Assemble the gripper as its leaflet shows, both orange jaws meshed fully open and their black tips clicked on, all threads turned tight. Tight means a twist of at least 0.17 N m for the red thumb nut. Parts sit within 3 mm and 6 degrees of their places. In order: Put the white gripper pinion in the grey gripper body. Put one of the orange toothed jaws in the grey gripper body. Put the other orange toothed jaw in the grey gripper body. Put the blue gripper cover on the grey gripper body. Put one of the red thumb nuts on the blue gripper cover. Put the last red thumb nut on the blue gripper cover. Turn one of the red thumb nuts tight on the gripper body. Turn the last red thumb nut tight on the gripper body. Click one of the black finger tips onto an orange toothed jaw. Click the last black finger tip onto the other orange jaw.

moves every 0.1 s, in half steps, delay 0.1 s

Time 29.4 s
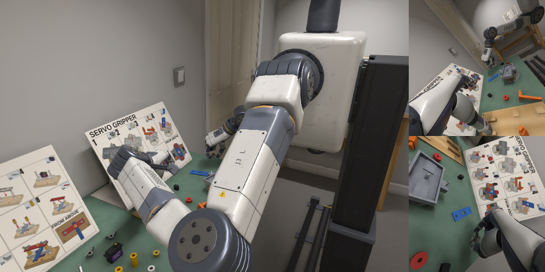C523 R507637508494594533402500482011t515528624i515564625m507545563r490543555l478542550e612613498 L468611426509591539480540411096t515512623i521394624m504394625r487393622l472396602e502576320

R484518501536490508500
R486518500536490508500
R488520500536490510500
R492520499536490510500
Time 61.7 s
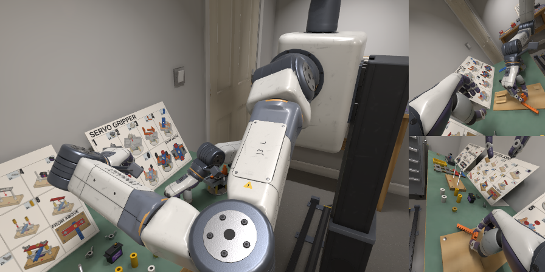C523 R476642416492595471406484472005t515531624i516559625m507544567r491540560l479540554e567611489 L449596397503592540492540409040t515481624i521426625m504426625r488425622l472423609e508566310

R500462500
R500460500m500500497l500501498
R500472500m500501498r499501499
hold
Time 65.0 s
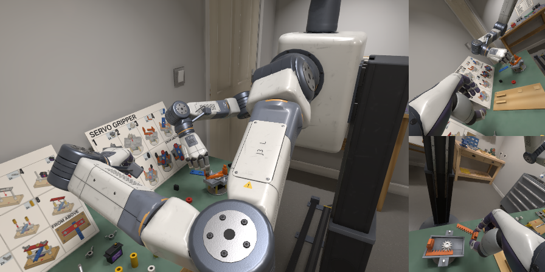C523 R500622454526596509536499407006t515531624i516559625m507545563r490542556l478542551e541583518 L449596397503592540492540409040t515481624i521426625m504426625r488425622l472423609e508566310

R516512522502460500500e477468506
R511516516502460500500e475470496
R508522509502466502500e476474492
R503528504502478502500
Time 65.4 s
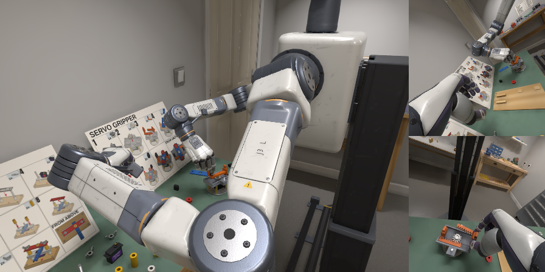C523 R503625458522596517560500420006t515531624i516559625m507545563r490542556l478542551e537577519 L449596397503592540492540409040t515481624i521426625m504426625r488425622l472423609e508566310

R502526500
R500514500
R500504500500500500500
hold
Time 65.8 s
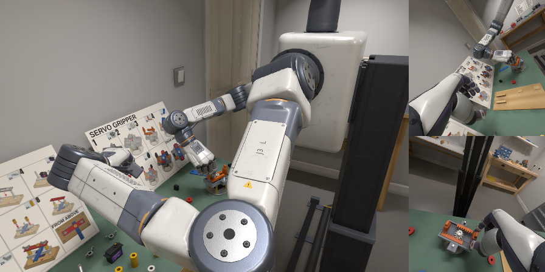C523 R503629459520596519566501424006t515531624i516559625m507545563r490542556l478542551e535575518 L449596397503592540492540409040t515481624i521426625m504426625r488425622l472423609e508566310

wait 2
R502500502
R502502502
R500504502
R500506500
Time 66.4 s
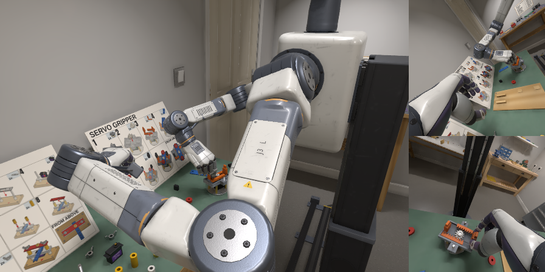C523 R503629459520596519566501424006t515531624i516559625m507545563r490542556l478542551e535576518 L449596397503592540492540409040t515481624i521426625m504426625r488425622l472423609e508566310

R500508500
R500510500
R500510500
R500512500
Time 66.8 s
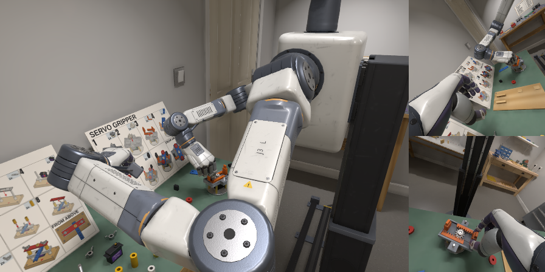C523 R503630459520596519566501425006t515531624i516559625m507545563r490542556l478542551e535576518 L449596397503592540492540409040t515481624i521426625m504426625r488425622l472423609e508566310

R500512500
hold
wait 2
R500502500t501506498i501494498
Rt500501500i500499500
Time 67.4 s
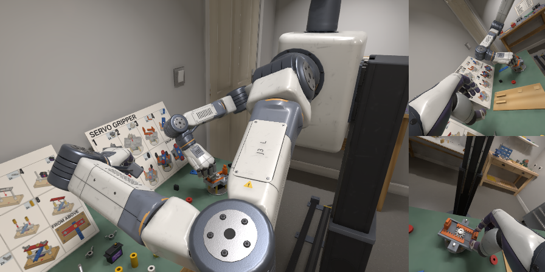C523 R503632459520596519566501424006t515531624i516559626m507545563r490542556l478542551e535577517 L449596397503592540492540409040t515481624i521426625m504426625r488425622l472423609e508566310

Rt500498500i500502500
Rt500496500i500504500
Rt500495500i499508500m500500502r500499502l500499501
Rt500495500i499507500m500499505r500498506l501497503
Rt500499500m500499504r500499505l500499504
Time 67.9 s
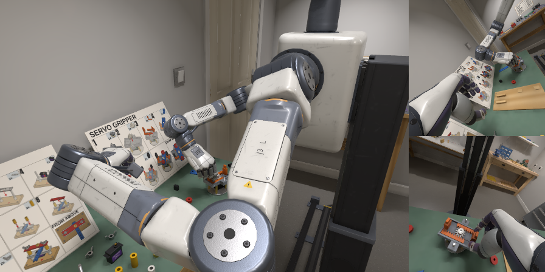C523 R503632459520596519566501424014t515526624i515565626m507545564r490541557l478541551e535577517 L449596397503592540492540409040t515481624i521426625m504426625r488425622l472423609e508566310

Rt500501500i500501499m499499506l500499503
R500490500m499500505r500500502l500499505
R500472500i500499500m500500505r500500502
R500456500m500500502r500500502l501499504
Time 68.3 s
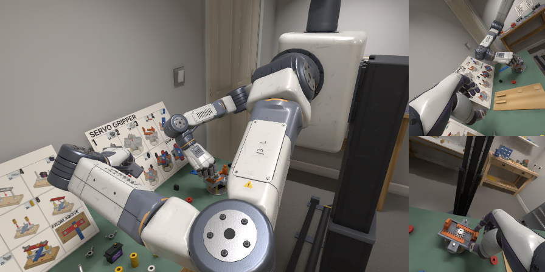C523 R503631459520596519566501425014t515526624i515568625m506543571r490540562l478539557e535577517 L449596397503592540492540409040t515481624i521426625m504426625r488425622l472423609e508566310

R500450500m500500502r500500502l501500502
R500458500m500500502r500500502
Rr500500502
hold
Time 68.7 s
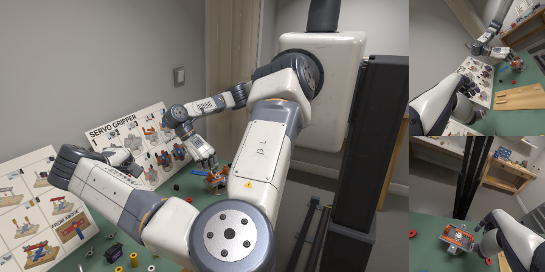C523 R503623459520596519566501425014t515526624i515567625m506543574r490540565l479539559e535574519 L449596397503592540492540409040t515481624i521426625m504426625r488425622l472423609e508566310

R500500500
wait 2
Rt499496501i500506501m499500504
Rt499485502i501517502m499504521
Rt500472501i504529501m498525542
Rt500468498i508530498m498549543
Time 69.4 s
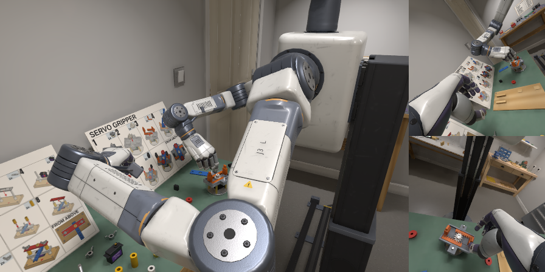C523 R503622459520596519566501425022t515521625i515575627m506543582r490540566l479539560e534574519 L449596397503592540492540409040t515481624i521426625m504426625r488425622l472423609e508566310

Rt501476497i506521496m501557527
Ri505509497m502536508
Rm502519501
hold
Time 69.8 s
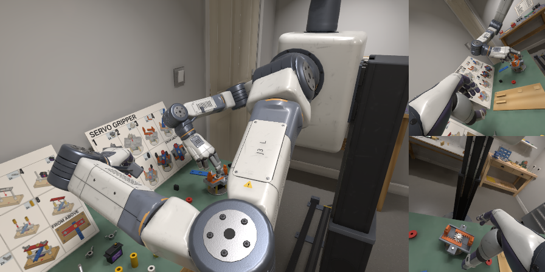C523 R503622459520596519566501424096t515489623i522603625m505600625r490540566l479539560e534574519 L449596397503592540492540409040t515481624i521426625m504426625r488425622l472423609e508566310

R498498502500502500500t500505501i500497500m500493500
R494492515498514502500t500511502i500491500m500489500
R487486531495528507500t499515501m500489500
R480480550493536509500t499512500m500488500
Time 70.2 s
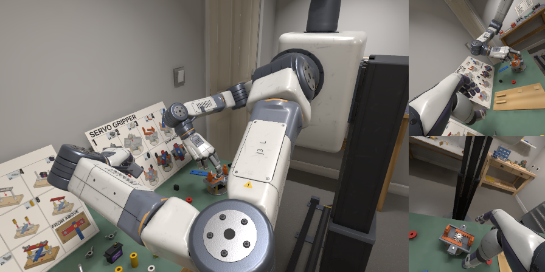C523 R503622459520596518563501423089t516493624i523596627m506598626r490540566l479539560e535574520 L449596397503592540492540409040t515481624i521426625m504426625r488425622l472423609e508566310

R476478563491538510500t500509500i500493499m500488500e543488562
R471482572493540509500t500511500i500491500m500488500
R468488576496540511500t500511500i500490500m500488500 L500500500
R468496574496538511500t500510500i500489500m500495500
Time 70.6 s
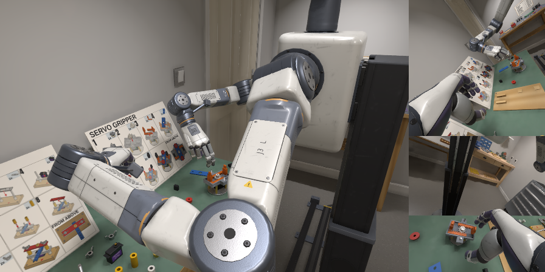C523 R498618470517598509541501409062t515508625i523586626m506584626r490540566l479539560e543572532 L449596397503592540492540409040t515481624i521426625m504426625r488425622l472423609e508566310

R468504574496538511500t500502500m500495500
R470516574498538511500t500502500
R471526572500540510500t500500499m500498499
R474540565500538510500t500506499i500497499m500497499r500500499l500500499
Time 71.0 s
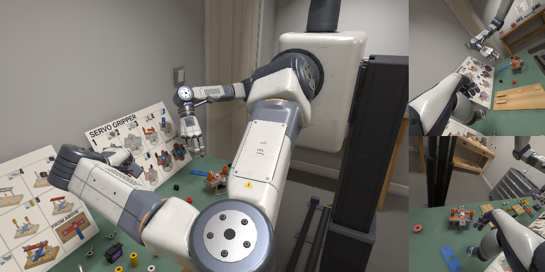C523 R492619485512599502516500401045t515516625i523576626m506576626r490540566l479539560e552572540 L449596397503591540492540409040t515481624i521426625m504426625r488425622l472423609e509566310

R479552554500538510500t500501500i500498500m500499500r500500501l500501500
R484560539500538512500t500506500i500497500m500497500r500500499l500500499
R492562524500538512500t500500501i500501500m500501500r500500501l500500501e546524511
R496558511502534510500e540522508
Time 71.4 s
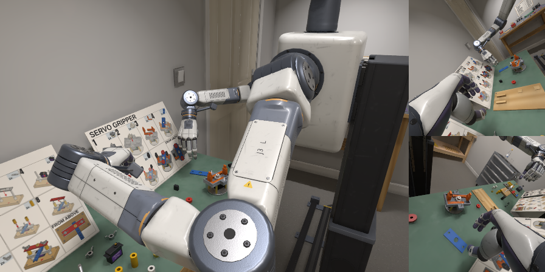C523 R487628496505600499489500401039t515519624i523573626m506574625r490540566l479539559e561575543 L449596397503592540492540409040t515481624i521426625m504426625r488425622l472423609e509566310

R499550504501526508500t500498500e531518503
R500532500501514504500
R502514500500506502500
hold
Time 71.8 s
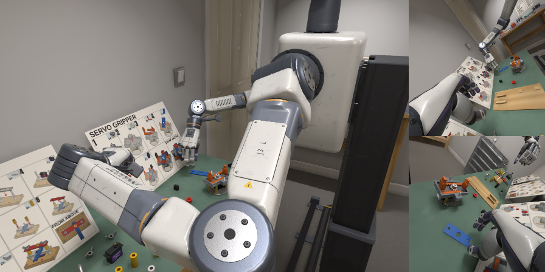C523 R486638497500600500471500404040t515519625i523575625m506575625r490540566l479539560e567579543 L449595397503592540492540409040t515481624i521426625m504426625r488425622l472423609e508566310

hold
hold
R498516500
R498532500
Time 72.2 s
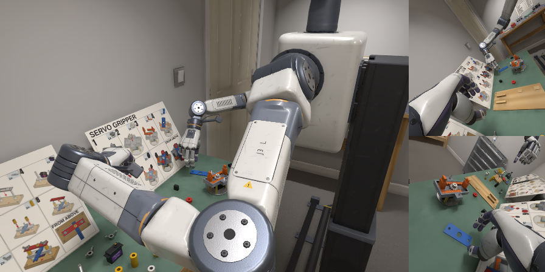C523 R486638497500600500471500404041t515519624i523575625m506575625r490540566l479539560e568579543 L449596397503592540492540409040t515481624i521426625m504426625r488425622l472423609e508566310

R500540500502500500500
R500538500
R500532500
R500524500
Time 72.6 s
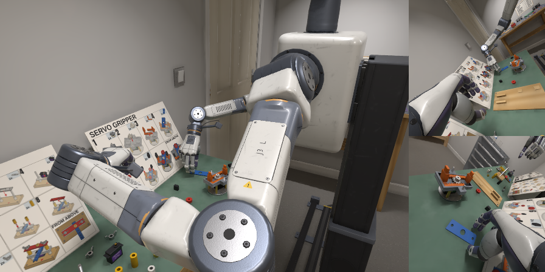C523 R486646497500600500471500404041t515519624i523575625m506575625r490540566l479539560e567582541 L449596397503592540492540409040t515481624i521426625m504426625r488425622l472423609e508566310

R500512500
hold
R500502500
Rt500506500i500496500m500496500
hold
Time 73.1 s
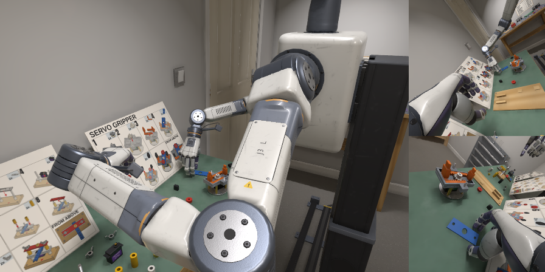C523 R486647497500600500471500404041t515519624i523574625m506575625r490540566l479539560e567583540 L449596397503592540492540409040t515481624i521426625m504426625r488425622l472423609e508566310

Ri500496500m500496500
Rt500505500i500496500m500496500
Rt500505500i500496500m500496500
Rt500506500i500496500m500496500
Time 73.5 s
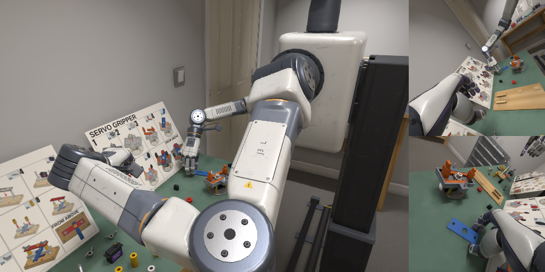C523 R486647497500600501471501404031t515523625i523570625m506569625r490540566l479539560e567583540 L449596397503592540492540409040t515481624i521426625m504426625r488425622l472423609e508566310

Rt500506499i500496500m500496500
Rt500507499i500496500m500496500
Rt500507499i500495500m500496500
Rt500503500i500499500m500499500l500500499
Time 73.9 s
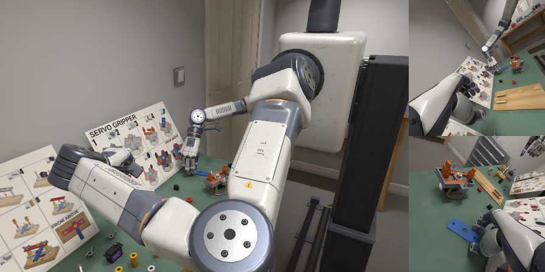C523 R486647497500600501471501404023t515527625i524565625m506565625r490540566l479539560e567583540 L449596397503592540492540409040t515481624i521426625m504426625r488425622l472423609e508566310

Rt501507498i500498499m500498499r500500498l500500498
Rr500500497l501500497
Rt501509498i500496499m500496499
Rr500500497l501500497
R500502502r500500497
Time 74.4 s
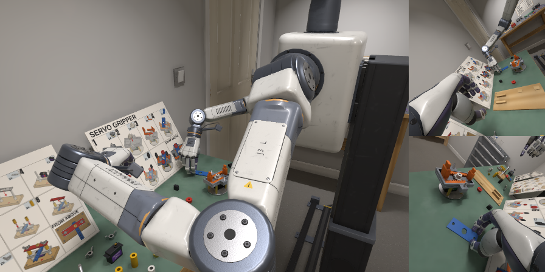C523 R486647497500600501471500404017t515531624i524563625m506563625r490540563l479539557e567583540 L449596397503592540492540409040t515481624i521426625m504426625r488425622l472423609e508566310

R500498502t500507498i499497499m500497499
R500492502t500508498r500501497l500501498
R500480500i499497499m500496498
R500468500t501509498m500495498r500501497l500501498
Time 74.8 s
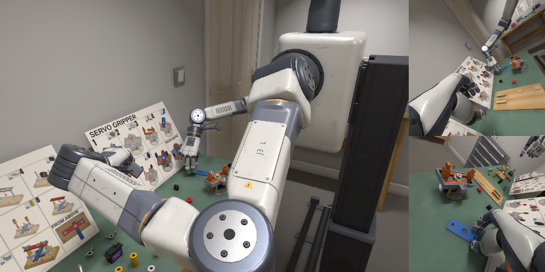C523 R486646497500600500471500404015t515532624i523561624m506564625r490541560l479540554e567582541 L449596397503592540492540409040t515481624i521426625m504426625r488425622l472423609e508566310

R500458500l500501498
R500462500r499501498
Rl500501498
hold
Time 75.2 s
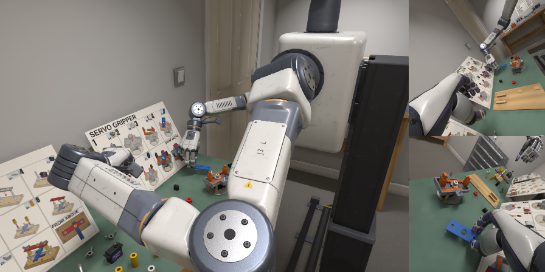C523 R486639497500600501471501404015t515533624i523561624m506564625r490542557l479541552e567580543 L449596397503592540492540409040t515481624i521426625m504426625r488425622l472423609e508566310

Rr500501499
hold
R502496498500502500500
R505476495500512500500
R510454488498522500500
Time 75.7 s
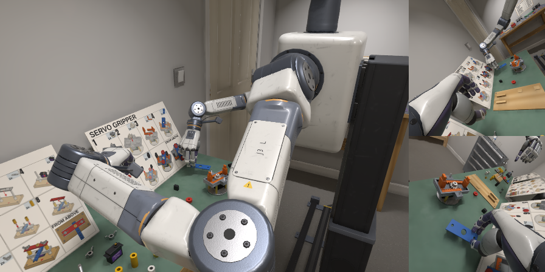C523 R486639497500600501470501405015t515533624i523561624m506564625r490543556l478542551e567580543 L449596397503592540492540409040t515481624i521426625m504426625r488425622l472423609e508566310

R521434470498530500500
R535430452500532498500
R548432433500534498500
R554446424498534498500
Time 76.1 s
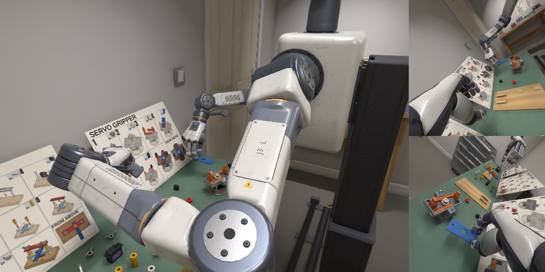C523 R491626491500600500451500413015t515533624i523561624m506564625r490543556l478542551e573577547 L449596397503592540492540409040t515481624i521426625m504426625r488425622l472423609e508566310

R558464419498534498500
R554482422498534498500
R546510438498534498500
R533532454498532498500e523534480
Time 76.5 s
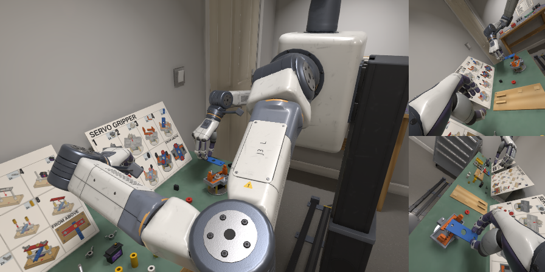C523 R502620475501600499433500426015t515533624i523561624m506564625r490543556l478542551e578579547 L449596397503592540492540409040t515481624i521426625m504426625r488425622l472423609e508566310

R518542475498522498500e518526485
R506538489500512500500
R502526498
hold
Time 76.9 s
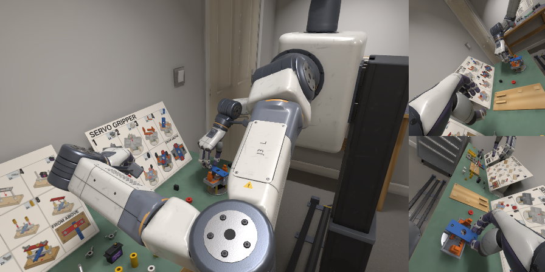C523 R505627471501600498423500436015t515533624i523561624m506564625r490543556l478542551e582585544 L449596397503592540492540409040t515481624i521426625m504426625r488425622l472423609e508566310

hold
hold
R498500502498500500500
R499500504
R499502504
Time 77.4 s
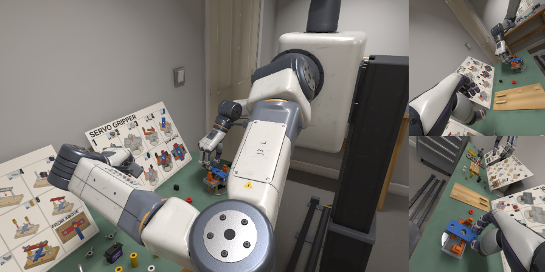C523 R505628471501600498423500436015t515533624i523561624m506564625r490543556l478542551e582585544 L449596397503592540492540409040t515481624i521426625m504426625r488425622l472423609e508566310

R500504502
R500506500
R500508500
R498508500
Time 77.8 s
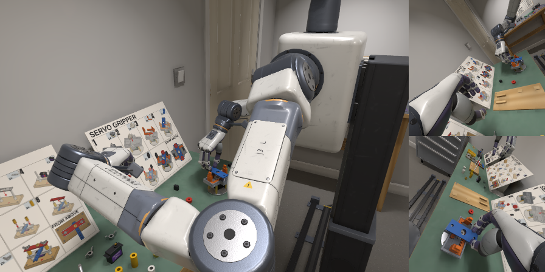C523 R505628471501600498423499436015t515533624i523561624m506564625r490543556l478542551e583585544 L449596397503592540492540409040t515481624i521426625m504426625r488425622l472423609e508566310

R500510500
R500510500
R500512500
R500512500
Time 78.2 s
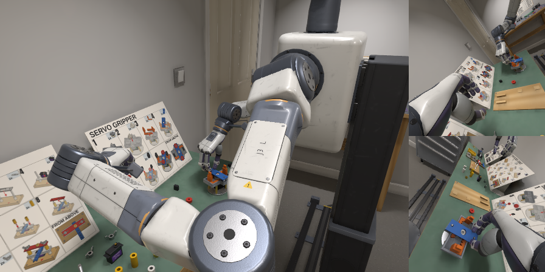C523 R505630471501600498423499436015t515533624i523561624m506564625r490543556l478542551e583586544 L449596397503592540492540409040t515481624i521426625m504426625r488425622l472423609e508566310

R500510500
R500506500
hold
hold
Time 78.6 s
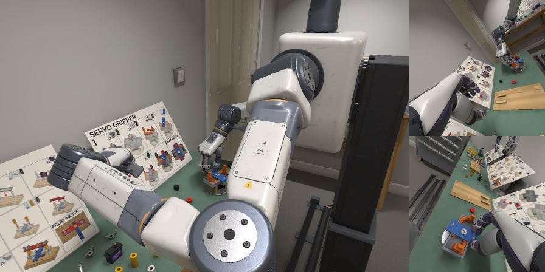C523 R505632471501600498423499436015t515533624i523561624m506564625r490543556l478542551e584586543 L449596397503592540492540409040t515481624i521426625m504426625r488425622l472423609e508566310

hold
Rt501507498i500499500m500496499l500500501
R500498500t501500499i500504500m500501499r500500503l501499503
R500496500t501492500i501509501m500506500r500498508l501498507
R500494500t500489501i501510501m500508500r500499506l500498505
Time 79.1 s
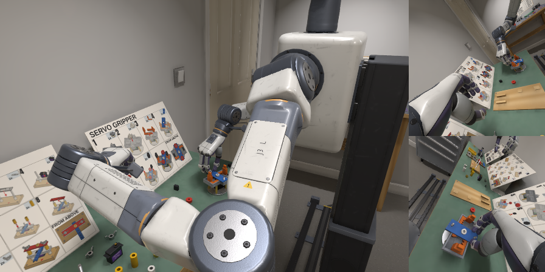C523 R505632471501600498423499436016t515533623i523563624m506565625r490542558l479541553e584586543 L449596397503592540492540409040t515481624i521426625m504426625r488425622l472423609e508566310

R500480500t500490501
R500464500m500503500r500500502l500500502
R500452500r500500502
R500452500
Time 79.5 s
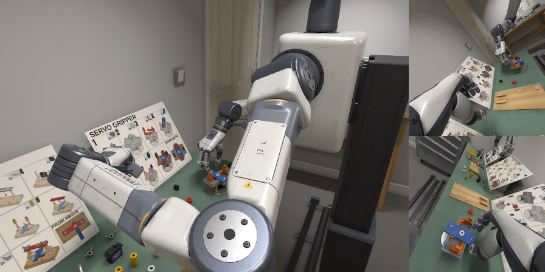C523 R505627471501600498423499436034t515522624i524571625m506572625r490541564l478539558e583585544 L449596397503592540492540409040t515481624i521426625m504426625r488425622l472423609e508566310

R500468500r500499501l500500501
R500486500r500499501
hold
hold
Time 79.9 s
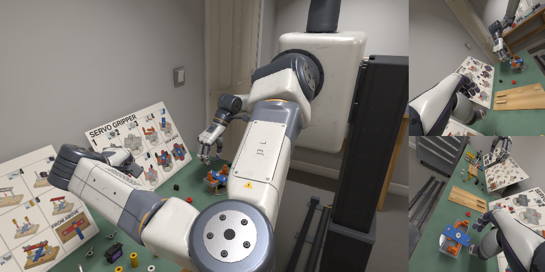C523 R505622471501600498423499436035t515522624i524572625m506572625r490540566l478539559e581583545 L449596397503592540492540409040t515481624i521426625m504426625r488425622l472423609e508566310

hold
R517502517500502502500t500501500m500499500
R537502536
R560504557502504500500
R572506567502504500500
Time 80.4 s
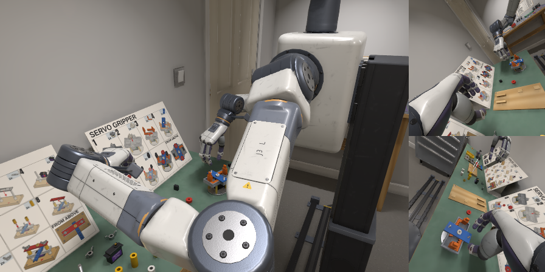C523 R508622474500600498422499437034t515522624i524572625m506571625r490540566l478539559e586582547 L449596397503591540492540409040t515481624i521426625m504426625r488425622l472423609e508566310

R577514572
R575524571500502500500
R565540564502502500500
R553552552502502500500
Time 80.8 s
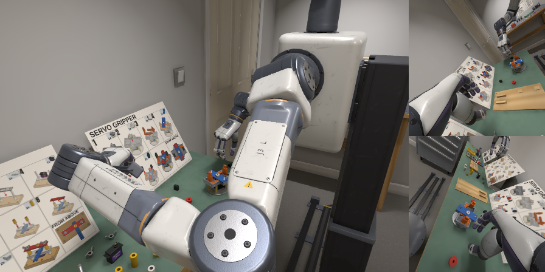C523 R523625488500600499421499439034t515523624i524572625m506571625r490540566l478539559e606572553 L449596397503591540492540409040t515481624i521426625m504426625r488425622l472423609e508566310

R534560533502502500500
R517556517
R505538505500502500500
hold
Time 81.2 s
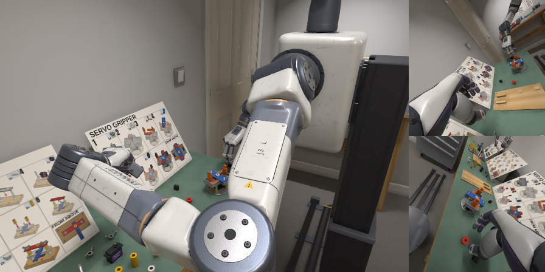C523 R530635495500600500420500440034t515523624i524572625m506571625r490540566l478539559e616568554 L449596397503592540492540409040t515481624i521426625m504426625r488425622l472423609e508566310

R500502498
hold
hold
R500516500
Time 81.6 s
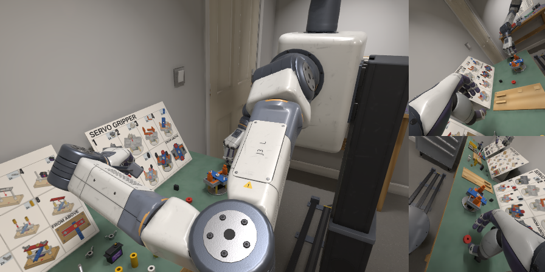C523 R530637495500600500420500440034t515523624i524572625m506571625r490540566l478539559e616568553 L449596397503592540492540409040t515481624i521426625m504426625r488425622l472423609e508566310

R500530500
R500540500
R500538500
R500534500
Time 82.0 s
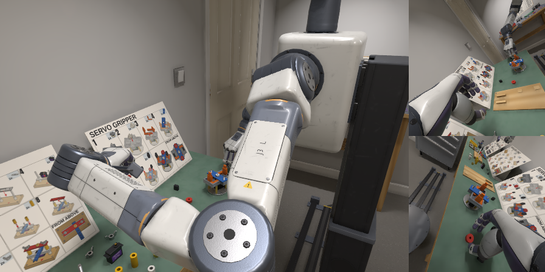C523 R530642495500600500420500440034t515523624i524572625m506571625r490540566l478539559e616570552 L449596397503592540492540409040t515481624i521426625m504426625r488425622l472423609e508566310

R500524500
R500512500
hold
hold
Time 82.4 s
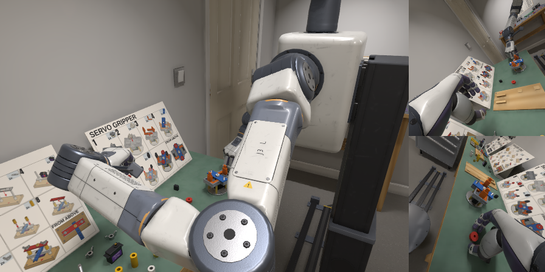C523 R530647495500600500420500440034t515523624i524572625m506571625r490540566l478539559e615572551 L449596397503592540492540409040t515481624i521426625m504426625r488425622l472423609e508566310

Rt500505500i500495500m500495500
hold
Rt500505500i500495500m500495500
Rt500504500i500495500m500495500
Rt500504500i500495500m500495500
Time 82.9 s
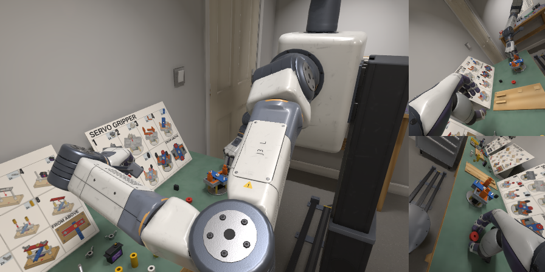C523 R530647495500600500420500440024t515527624i524567625m506566625r490540566l478539559e615572551 L449596397503592540492540409040t515481624i521426625m504426625r488425622l472423609e508566310

Rt500504500i500495500m500495500
Rt500499500i500495500m500499500
Rt500501500i500499500m500499500
Rt500508498i499498499m500497498l501500500
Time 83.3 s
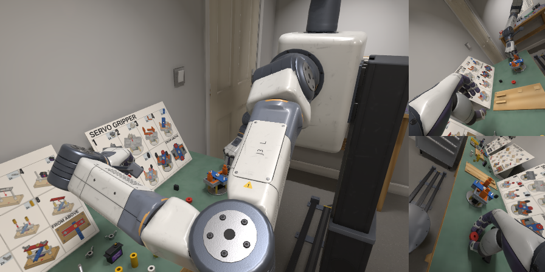C523 R530647495500600500420500440018t515529625i524562626m506562626r490540566l478539559e615572551 L449596397503592540492540409040t515481624i521426625m504426625r488425622l472423609e508566310

Rt501513497i499497499m500495498r500500497l501500497
Rt501510497
Rt501510497i499495498r500500497
Rm499494498r500500497l501500498
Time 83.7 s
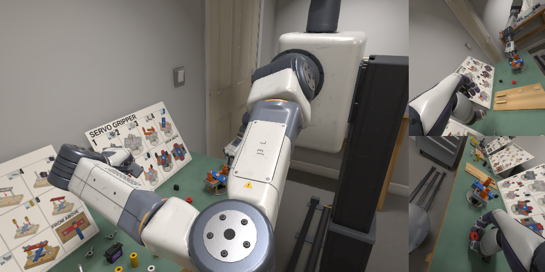C523 R530647495500600500420500440016t515531624i524562626m507562625r490540563l479539557e615572551 L449596397503592540492540409040t515481624i521426625m504426625r488425622l472423609e508566310

R500496500l501501498
R500492500r500500497l500501498
R500482500
R500474500m500496498r500501497l500500498
